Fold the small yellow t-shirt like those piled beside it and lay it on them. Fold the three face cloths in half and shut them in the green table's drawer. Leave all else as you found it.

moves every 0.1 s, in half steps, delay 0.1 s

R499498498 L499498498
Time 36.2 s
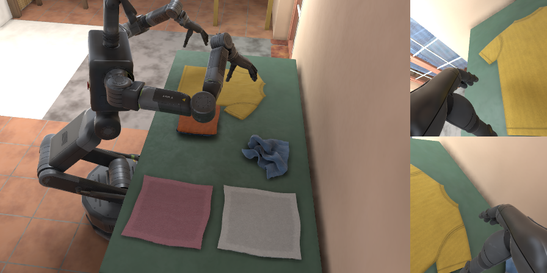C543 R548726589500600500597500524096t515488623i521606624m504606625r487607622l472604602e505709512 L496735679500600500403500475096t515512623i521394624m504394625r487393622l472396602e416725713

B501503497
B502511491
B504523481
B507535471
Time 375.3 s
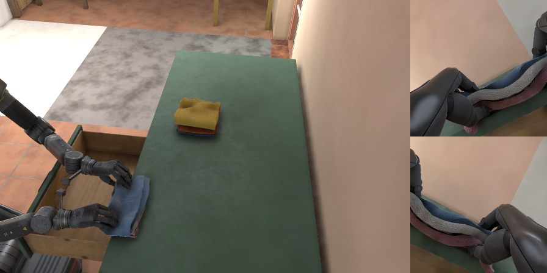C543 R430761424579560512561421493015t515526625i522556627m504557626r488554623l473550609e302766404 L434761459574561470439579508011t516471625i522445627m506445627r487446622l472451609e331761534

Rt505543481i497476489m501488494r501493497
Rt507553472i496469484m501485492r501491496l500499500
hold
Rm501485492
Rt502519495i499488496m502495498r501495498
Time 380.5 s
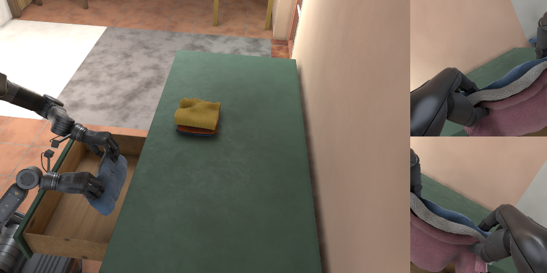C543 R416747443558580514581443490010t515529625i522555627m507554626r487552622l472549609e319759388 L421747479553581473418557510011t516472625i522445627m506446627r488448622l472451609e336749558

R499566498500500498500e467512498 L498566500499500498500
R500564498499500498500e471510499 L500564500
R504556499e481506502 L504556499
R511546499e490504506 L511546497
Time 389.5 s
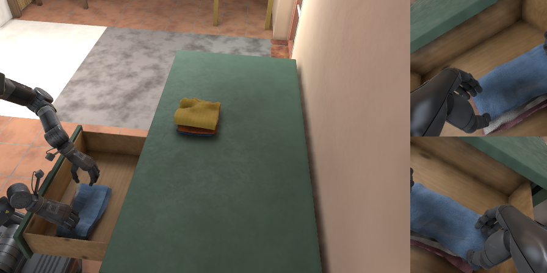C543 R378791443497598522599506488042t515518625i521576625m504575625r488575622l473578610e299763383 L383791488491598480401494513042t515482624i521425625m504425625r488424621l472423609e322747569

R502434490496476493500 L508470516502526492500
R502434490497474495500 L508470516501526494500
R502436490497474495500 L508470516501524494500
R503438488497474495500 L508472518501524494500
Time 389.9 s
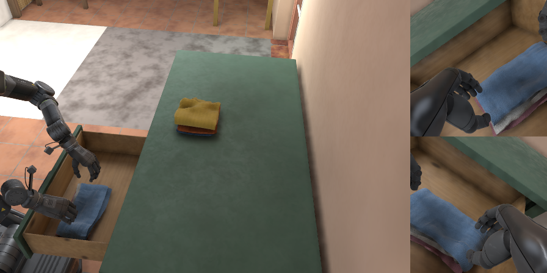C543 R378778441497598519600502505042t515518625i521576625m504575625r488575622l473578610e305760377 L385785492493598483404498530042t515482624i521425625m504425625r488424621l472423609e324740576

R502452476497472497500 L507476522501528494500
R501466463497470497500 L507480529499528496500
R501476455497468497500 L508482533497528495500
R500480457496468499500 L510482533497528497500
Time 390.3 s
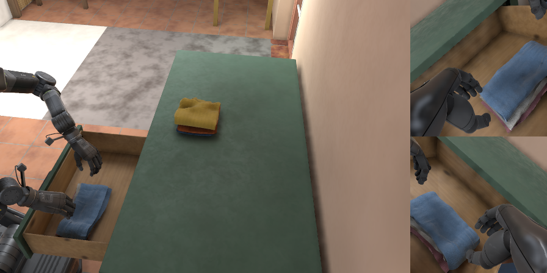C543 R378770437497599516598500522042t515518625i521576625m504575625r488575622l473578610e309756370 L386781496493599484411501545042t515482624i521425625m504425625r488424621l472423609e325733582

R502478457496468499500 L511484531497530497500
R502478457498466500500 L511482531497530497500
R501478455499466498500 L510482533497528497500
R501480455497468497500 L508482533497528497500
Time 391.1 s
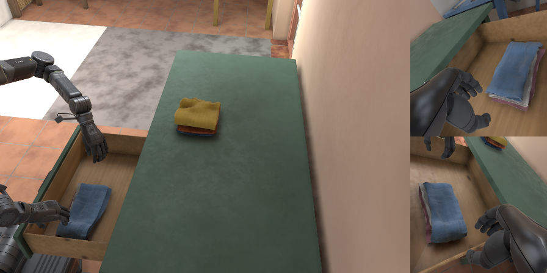C543 R379762420494599508577499563042t515518625i521576625m504575625r488575622l473578610e309740351 L390775510492598483435508576042t515482624i521425625m504425625r488424621l472423609e326714591

R500486473498480500500 L506488518497518497500
hold
hold
hold
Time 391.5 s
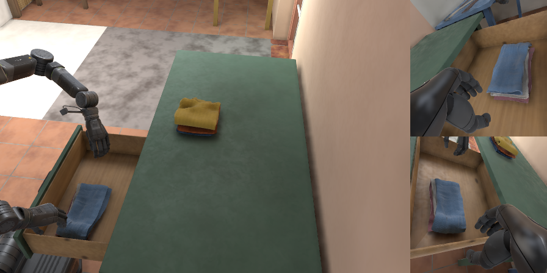C543 R379759414493600506567500574042t515518625i521576625m504575625r488575622l473578610e309736347 L392773514491598482446511584042t515482624i521425625m504425625r488424621l472423609e326713592

hold
hold
hold
L498498500
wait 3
L498504491498506500500t500496500i500504500m500505500r500505500l500504500
L496512483497512497500
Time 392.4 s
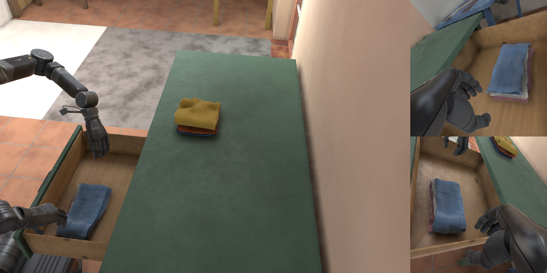C543 R379759414493600506567500574042t515518625i521576625m504575625r488575622l473578610e309736347 L391773514491598482446511584042t515482624i521425625m504425625r488425621l472423609e326713592

L497516479495516497500t500496500i500504500l500504500
L497516481495516497500t500497500i500501500m500501500r500501500
L497516481495516497500t501487498i500506499m500503499
L497516481495516497500t500499500i501500500m500500501
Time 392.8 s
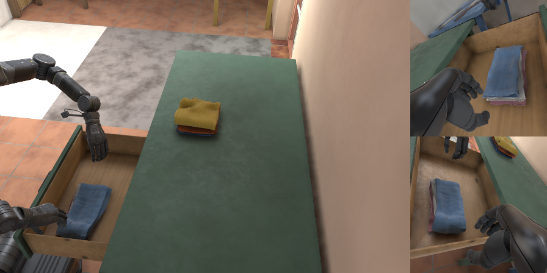C543 R379759414493600506567500574042t515518625i521576625m504575625r488575622l473578610e309736347 L391776510491597479456515589033t515477624i521429625m504430625r488429621l472427609e327717590

L497516481495516497500t501492498i500505499m500503499
L497514481495516495500t499506501i500498501m500499501
L497514481495516495500m500499500
L498516481495516497500
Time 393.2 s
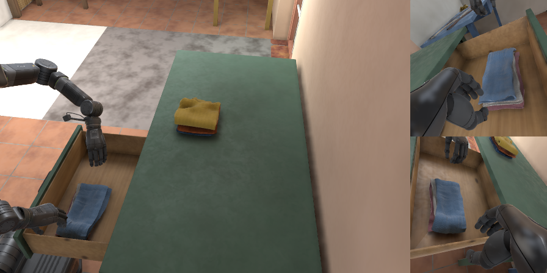C543 R379759414493600506567500574042t515518625i521576625m504575625r488575622l473578610e309736347 L390779506492597477467520592026t515473623i521432625m504431625r488429621l472427609e329722587

L498516483495516497500
L497516481495516497500
L497514481495516497500
L497516481495516497500
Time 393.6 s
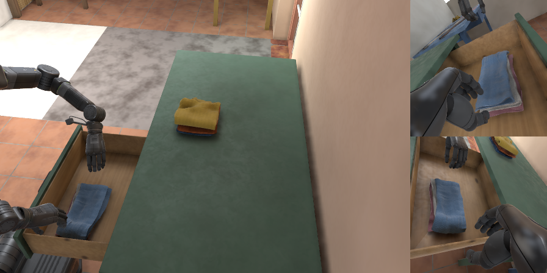C543 R379759414493600506567500574042t515518625i521576625m504575625r488575622l473578610e309736347 L389783502491596474478524595032t515477624i521430626m504430625r488429621l472427609e331727583

L498518485497514497500
L497520487497512497500
L498520491496510499500
L497520489496510499500e507512487
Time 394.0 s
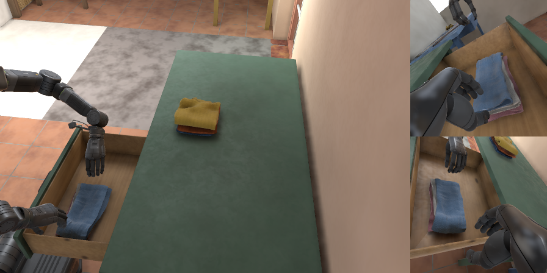C543 R379759414493600506567500574042t515518625i521576625m504575625r488575622l473578610e309736347 L389788499490595471489528595032t515477624i521430626m504430625r488429621l472427609e333732579

L496520491496510499500e507510487
L497520489497510497500
L499522489497510497500
L496522491496510499500
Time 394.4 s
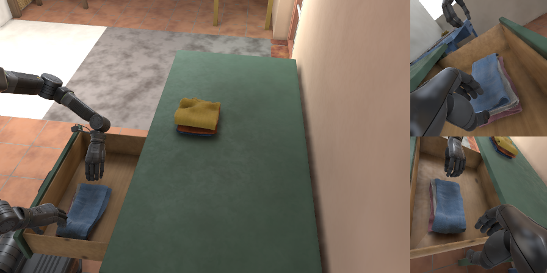C543 R379759414493600506567500574042t515518625i521576625m504575625r488575622l473578610e309736347 L389792497489595470496530595032t515477624i521430626m504430625r488429621l472427609e334735575

L496520491496510499500
L497520489496510499500
L499520489497510497500
L498520491497508497500
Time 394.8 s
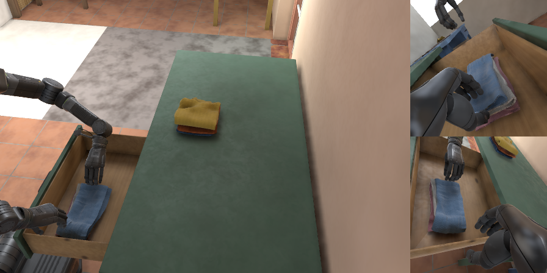C543 R379759414493600506567500574042t515518625i521576625m504575625r488575622l473578610e309736347 L388796495488594468502533595032t515477624i521430626m504430625r488429621l472427609e335737573

L498512493
L499504498498502500500
hold
hold
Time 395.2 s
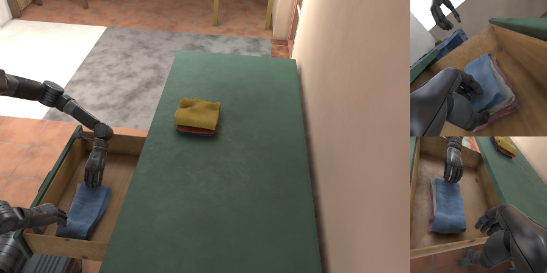C543 R379759414493600506567500574042t515518625i521576625m504575625r488575622l473578610e309736347 L388798494488593467505534594032t515477624i521430626m504430625r488429621l472427609e336739570

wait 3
L500498502
hold
hold
L500498500
hold
L500498500
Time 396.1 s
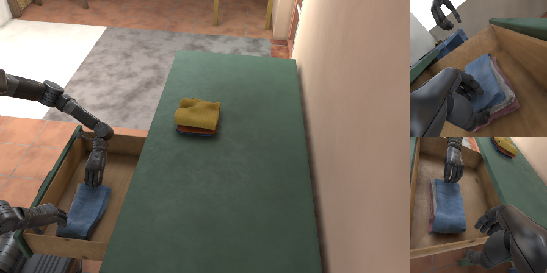C543 R379759414493600506567500574042t515518625i521576625m504575625r488575622l473578610e309736347 L388798494488593467505534594032t515477624i521430626m504430625r488429621l472427609e336739570

L499502498502500500500t500505500i500495500m500495500r500495500l500495500
L498508491
L497512487504500499500
L499514485i500498500
L499514485504500499500
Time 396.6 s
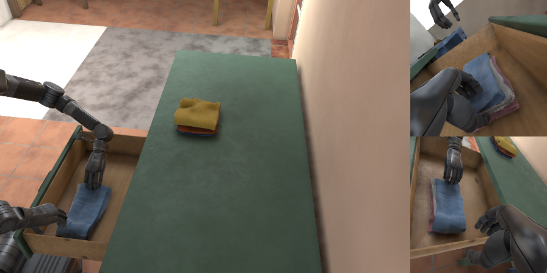C543 R379759414493600506567500574042t515518625i521576625m504575625r488575622l473578610e309736347 L388800493488594468505533594041t515481624i521426626m504425625r488425621l472423609e337740569

L499514485
L497510487
hold
L498502500
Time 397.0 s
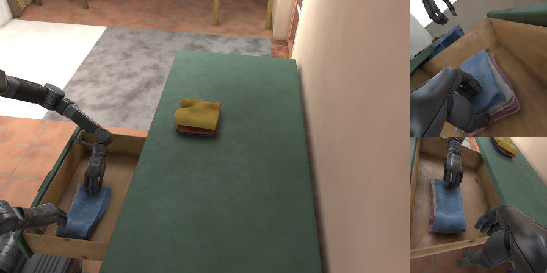C543 R379759414493600506567500574042t515518625i521576625m504575625r488575622l473578610e309736347 L388803490488595470505531595042t515482624i521425626m504425625r488424621l472422609e337741567

hold
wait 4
L498500500
L498502500
L499504498
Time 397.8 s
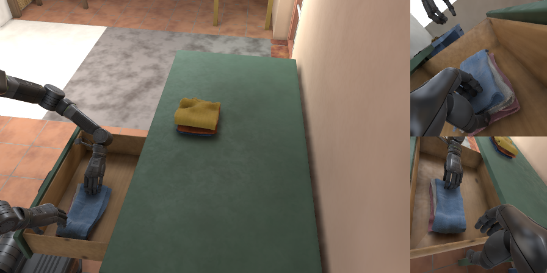C543 R379759414493600506567500574042t515518625i521576625m504575625r488575622l473578610e309736347 L388803490488595470505531595042t515482624i521425626m504425625r488424621l472422609e337742567

hold
L499502498
hold
L498502500
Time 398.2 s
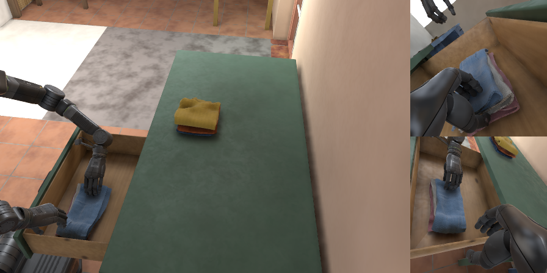C543 R379759414493600506567500574042t515518625i521576625m504575625r488575622l473578610e309736347 L388804489488595470505531595042t515482624i521425626m504425625r488424621l472422609e337742566

hold
Lm500499500
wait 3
L499502498
hold
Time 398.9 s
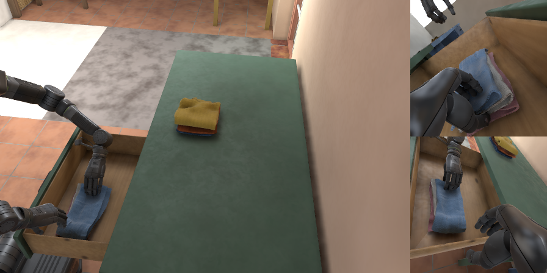C543 R379759414493600506567500574042t515518625i521576625m504575625r488575622l473578610e309736347 L388804489488595470505531595042t515482624i521425626m504425625r488424621l472422609e337742566

hold
L500502500i500500499m500499501
L498504500t501500500r500499501
hold
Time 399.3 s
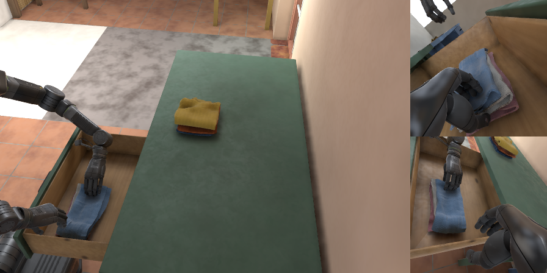C543 R379759414493600506567500574042t515518625i521576625m504575625r488575622l473578610e309736347 L387805489488595470505531595042t515482624i521425625m504425625r488424622l472422609e337742566

L498502500502500500500
hold
L499504498i500500501
hold
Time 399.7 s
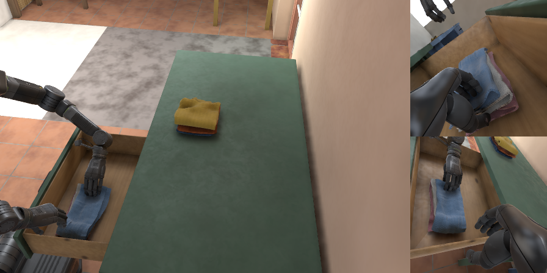C543 R379759414493600506567500574042t515518625i521576625m504575625r488575622l473578610e309736347 L387805489488595470505531595042t515482624i521424625m504425625r488424622l472422609e337742566

Li500501501
Lm501499500r500500499
hold
Lt500501501
hold
Lt500499501i500503500m500501501r500501500l500501500
L498502500498500501500t500494500i500507500m499504501r500504500l500504500
L499504498494500501500m499505500
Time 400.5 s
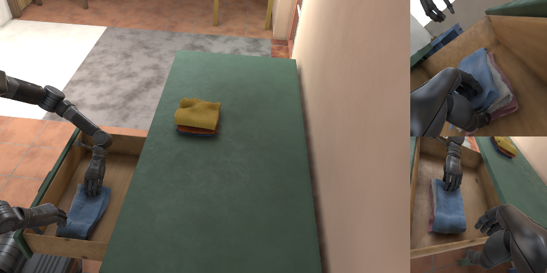C543 R379759414493600506567500574042t515518625i521576625m504575625r488575622l473578610e309736347 L387805489488595470505531595041t515482625i521426626m505425625r488424621l472423609e337743565

L499504498489500501500t500493499i500507499m500506499r500504500l500504500
L499504498487500501500t500494499i500508499m500506499r500504500l500504500
L499504496487500501500m500505500r500504500l500505500
L499502496487500501500t500495500i500506500m500505500r500504500l500505500
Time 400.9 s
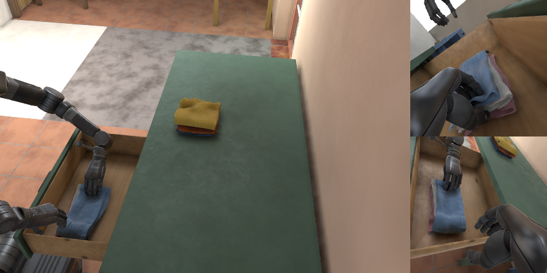C543 R379759414493600506567500574042t515518625i521576625m504575625r488575622l473578610e309736347 L387805488487592463505538592029t515476624i521433626m504431625r488429621l472428609e336745564

L499502496487500501500i500506500m500505500r500504500l500505500
L499502496487500501500t500495500i500506500m500505500r500504500l501506500
L499502496489500501500t500494500i500507500m500506500r500504500l501506500
L499502496492500500500t499493499i500508499m500506499r500504500l500506500
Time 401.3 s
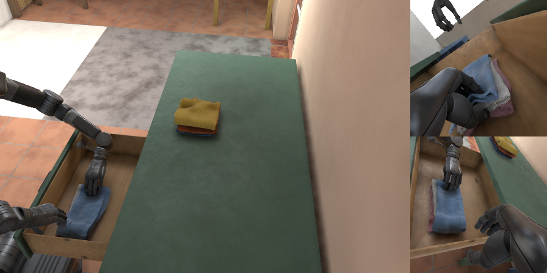C543 R379759414493600506567500574042t515518625i521576625m504575625r488575622l473578610e309736347 L387805487487588455505546589022t516474625i521438626m504435626r488433621l472435610e335746562

L499502496t499498499i500509499m500506499r500504500l500506500
L499502498i500509499m500506499r500504500l500506500
Li500504499m500506500r500504500l500506500
Lm500506500r500505500l500506500
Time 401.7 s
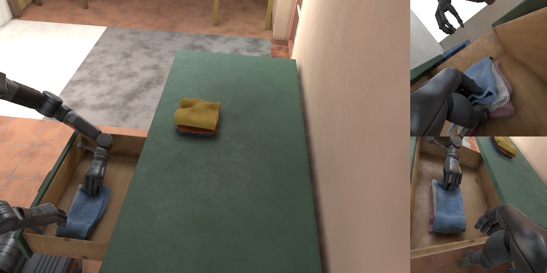C543 R379759414493600506567500574042t515518625i521576625m504575625r488575622l473578610e309736347 L387805486487587453505548587019t516475625i521443627m504439626r488437621l472442610e335747562

Lm500507499r500505500l500506500
Li499504499m500503499r500506500l500505499
Lt500487497i499509497m500505497r500510500l501502499
Lt499497500i500505499m500504498r500505500l501502500
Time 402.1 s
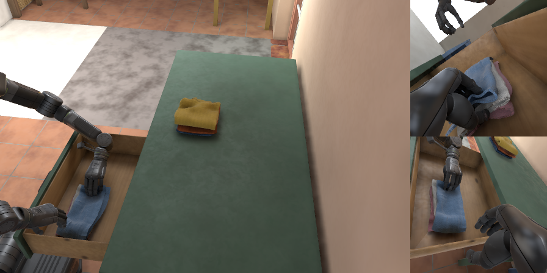C543 R379759414493600506567500574042t515518625i521576625m504575625r488575622l473578610e309736347 L387805486487587453505548587018t516475625i521443626m504441627r487441622l472449610e335747561

Lt500491499i500506498r500506499l500499500
Lt502474492i499515494m501508496r501507497
Lt499496499i500503499m501503499r501504498l500502500
Lt499492498i499505498l501500500
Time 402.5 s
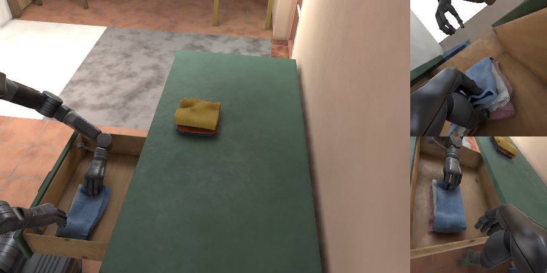C543 R379759414493600506567500574042t515518625i521576625m504575625r488575622l473578610e309736347 L387805486487587452505548587014t516472625i521445626m503442626r487445623l472449609e335747561

Lt501475492i498515494m501507497r501505498l501500500
Lt504458481i498524489m501512494r501507497l500499500
Lt505453475i498527486m501514493r501508496
Lt500488497i501508497m500504498r500503499
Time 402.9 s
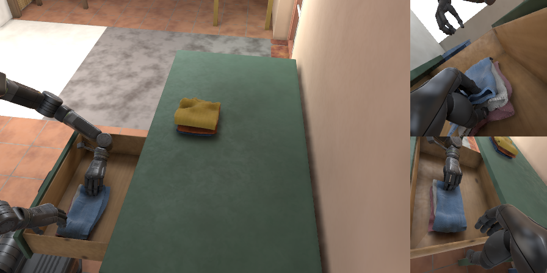C543 R379759414493600506567500574042t515518625i521576625m504575625r488575622l473578610e309736347 L387805486487587452505549587010t516469624i520444626m505444625r487446622l473449609e335747561

Lt502471489i499518492m499509496r501504498
Lt505456477i497527487m499514494r501506497l500501500
Lt500487498i499508498m500502499r500502499l500499500
Lt502471489i499517493m501507496r500504498
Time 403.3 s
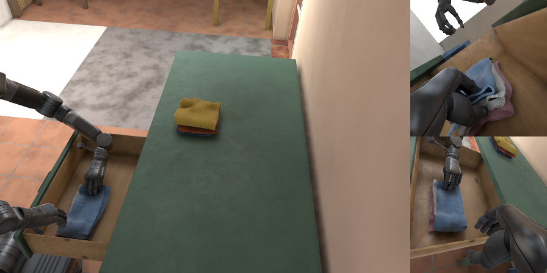C543 R379759414493600506567500574042t515518625i521576625m504575625r488575622l473578610e309736347 L387805486487587452505548587009t516468624i521444626m503444626r488446622l472449609e335747561

Lt505455477i498527487m502512494r501506498l500500499
Lt500486497i500510497m500504499r501502499l500501500
Lt502470488i499519492m500508496r501504498
Lt505455476i498528486m501513493r501506497
Lt506451472i497531485m501515493
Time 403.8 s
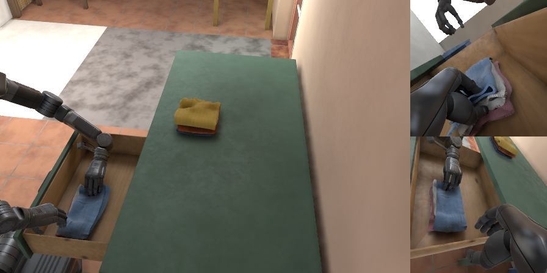C543 R379759414493600506567500574042t515518625i521576625m504575625r488575622l473578610e309736347 L387805486487587453505548587009t516467625i522443627m504443626r488445622l473450609e335747562

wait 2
Lt506452472l500501500
Li497532484m502516492
Ll500501500
Lt506452471
L498498500502500500500
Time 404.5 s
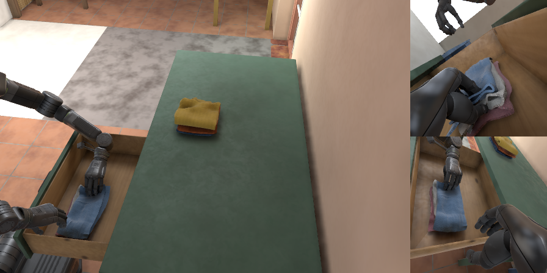C543 R379759414493600506567500574042t515518625i521576625m504575625r488575622l473578610e309736347 L387805486487587453505548587008t517466625i522443627m508443626r488446621l472450609e335747561

L499492498504500501500
L499488498506500501500
L499486498506500501500
L497482495506500499500
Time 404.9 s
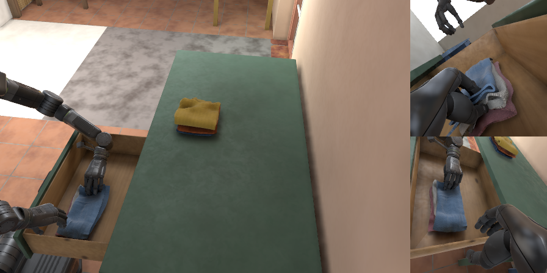C543 R379759414493600506567500574042t515518625i521576625m504575625r488575622l473578610e309736347 L387803486487588454505547588008t517466625i522443627m508444626r488447621l473451609e335746562

L498480493508498500500
L498478491510498500500
L498476491510500500500
L500476490509500498500
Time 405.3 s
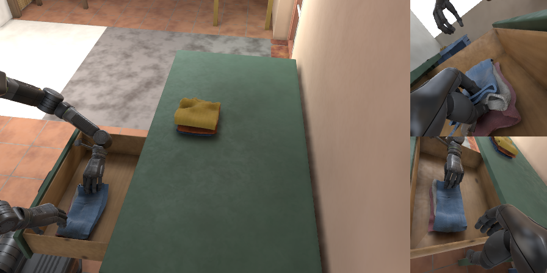C543 R379759414493600506567500574042t515518625i521576625m504575625r488575622l473578610e309736347 L387799484486591460505540591007t517466625i522443627m508444626r488448621l473451609e337744565

L500476490509500498500
L498476491510500500500
L498478491510500500500
L499484494
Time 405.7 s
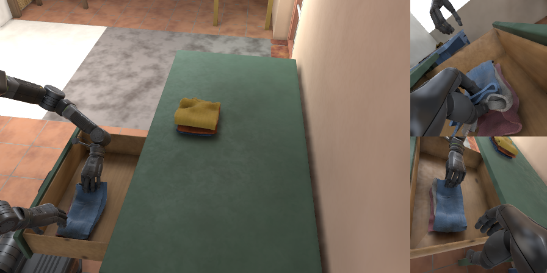C543 R379759414493600506567500574042t515518625i521576625m504575625r488575622l473578610e309736347 L387796483487593466505535594007t517466625i522444627m508444626r488448621l473451609e338742566

hold
hold
hold
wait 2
L499492494502500499500
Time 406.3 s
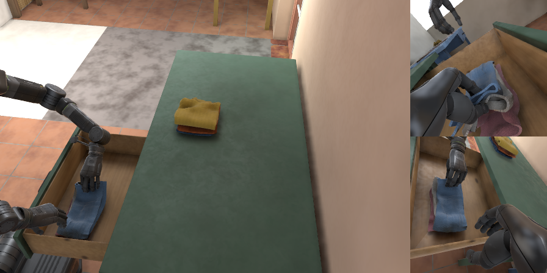C543 R379759414493600506567500574042t515518625i521576625m504575625r488575622l473578610e309736347 L387794482487594468505533594007t517466625i522444627m508444626r488448621l473451609e339741566

L499484487504500499500
L498478485506500499500
L498478485506500499500
L498480485506500499500
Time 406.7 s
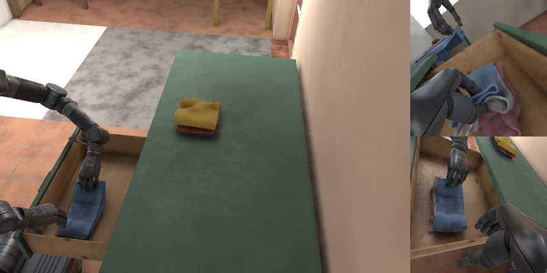C543 R379759414493600506567500574042t515518625i521576625m504575625r488575622l473578610e309736347 L387791480487595472505529596007t517467625i522444627m508444625r488448621l473451609e341739566

L498480483507500498500
L498480485506500499500
L498478485506500499500
L498478485506500499500
